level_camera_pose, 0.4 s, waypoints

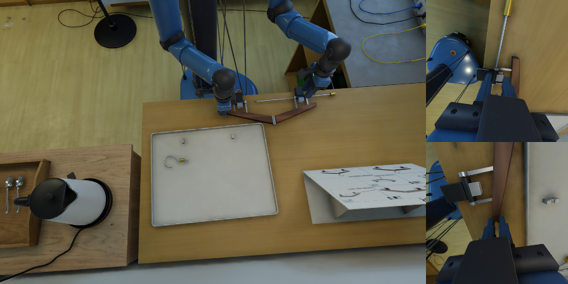R 23 872 426, 0 100 0, 9 0 -100, 13. L 369 845 494, -9 99 -10, 9 -9 -99, 26. Base. Camera 897, -2 95 32, 100 2 0
R506718356500600500509500400013 L592711374491599490509491401026 B500500500

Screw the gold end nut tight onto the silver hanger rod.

R506718356500600500509500400000 L578713372469594485509487401026
